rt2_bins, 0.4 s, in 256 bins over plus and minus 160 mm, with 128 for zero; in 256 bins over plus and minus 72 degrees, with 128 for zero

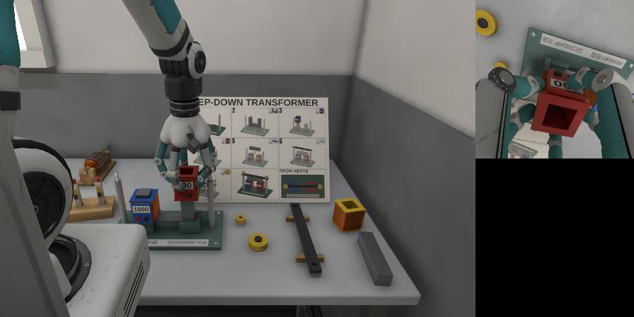R 421 -126 151, 1 2 -100, 60 80 2, 54, tips 0 -33 145, 34 -11 146, 22 29 146, -20 30 146, -30 -10 145. Base. Camera -178 -231 486, 90 -1 -43, 0 -100 1

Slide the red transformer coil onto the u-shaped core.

0 128 128 95 128 128 128 192 128 128 129 128 129 128 128 128 128 128 128 128 127 129 128 128 128 128
